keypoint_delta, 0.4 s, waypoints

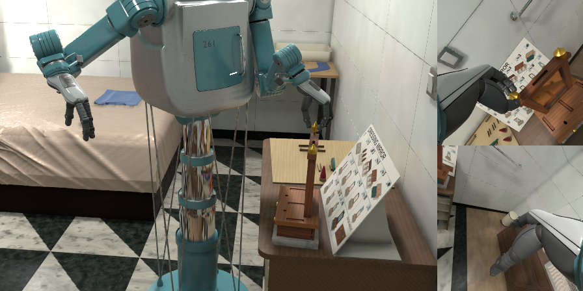R -349 437 1187, 0 100 1, 65 1 -76, 96, tips 15 -12 123, 21 106 124, 4 106 125. L 303 511 1443, 0 100 0, -93 0 36, 18, tips 16 -30 124, 24 -63 125, 6 -63 125. Base. Camera 832, 1 38 93, 100 -1 0

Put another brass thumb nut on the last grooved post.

R500500500t500500500i500500500 L500512500513501495486501505t501492498i499505499m500503499 B500500500
